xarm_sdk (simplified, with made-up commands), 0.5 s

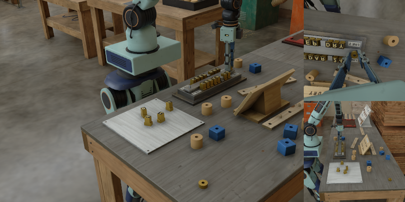R 264 302 65, 0 1 -100, -38 93 1, 26. Base. Camera 1247 -875 704, -71 53 -47, 62 78 -7
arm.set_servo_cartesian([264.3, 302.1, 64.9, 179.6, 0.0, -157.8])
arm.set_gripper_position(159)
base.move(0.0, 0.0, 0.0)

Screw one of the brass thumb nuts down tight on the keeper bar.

arm.set_servo_cartesian([264.3, 302.1, 63.9, 179.6, 0.0, -189.7])
arm.set_gripper_position(134)
